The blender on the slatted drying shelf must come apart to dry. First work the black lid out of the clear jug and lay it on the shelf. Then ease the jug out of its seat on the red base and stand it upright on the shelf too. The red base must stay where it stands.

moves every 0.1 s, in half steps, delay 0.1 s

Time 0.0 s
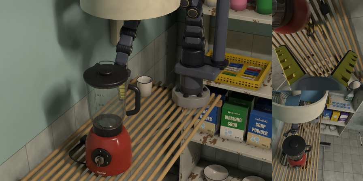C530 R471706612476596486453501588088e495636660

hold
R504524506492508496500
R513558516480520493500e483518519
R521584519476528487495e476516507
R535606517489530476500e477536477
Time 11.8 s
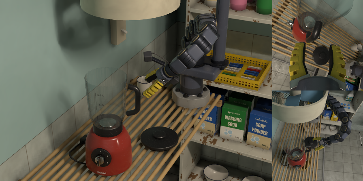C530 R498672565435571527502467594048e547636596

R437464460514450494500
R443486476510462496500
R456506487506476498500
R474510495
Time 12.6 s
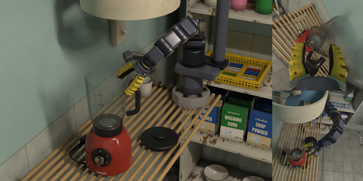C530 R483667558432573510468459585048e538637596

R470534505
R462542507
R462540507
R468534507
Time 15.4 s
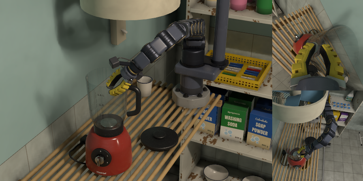C530 R474672560432573510468459585010e531639597

hold
R498504500500500500532
hold
R500500500
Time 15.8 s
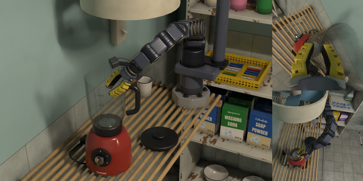C530 R473673560432573510468459586038e531639597

hold
R500506500
R500520500
R500528502
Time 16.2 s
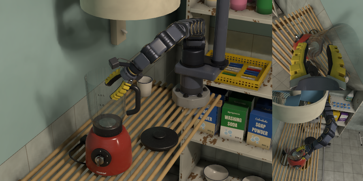C530 R473674560432573510468459586040e531639597

R500526502
R500516500
R500508500
hold
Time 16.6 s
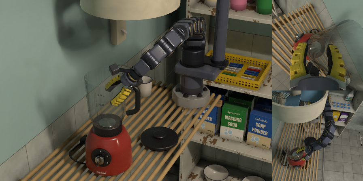C530 R473678560432573510468459586040e531640597

hold
R500500500500500500460
hold
hold
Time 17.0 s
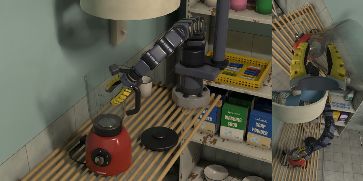C530 R473678560432573510468459586014e531639597

hold
hold
R500502500
R500496500
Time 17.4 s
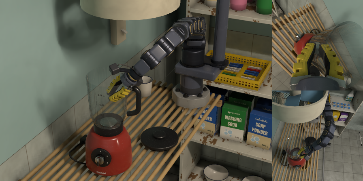C530 R473678560432573509468460586005e531639597

R500486500
R500476502
R500466500
R500470500
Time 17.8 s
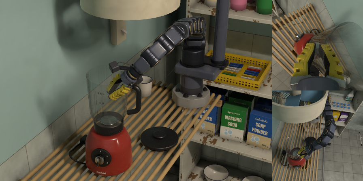C530 R473675560433573509468460586004e531639597

R500480500
hold
R502494500504500500500
R502496500
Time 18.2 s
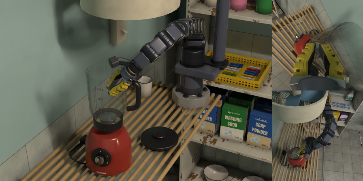C530 R473672560433573509468460586004e531638597

R502498500504500502500
R510496502
R528492501
R548490502504500500500
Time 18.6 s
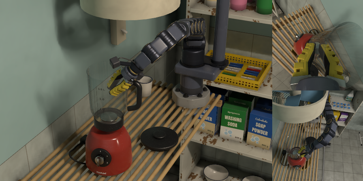C530 R476672560432573510468459586004e533637597

R568490506
R583490517
R591496533504496500500
R586498549504494500500
